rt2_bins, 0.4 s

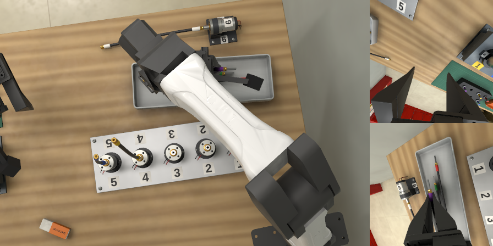R 433 -195 893, 21 -33 -92, -95 17 -28, 7. L 411 203 949, 19 -6 -98, -22 97 -10, 75. Camera 266 -93 1642, 10 -2 -99, -20 -98 0

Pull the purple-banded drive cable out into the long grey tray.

0 137 119 123 105 133 129 255 128 128 128 128 128 128 0
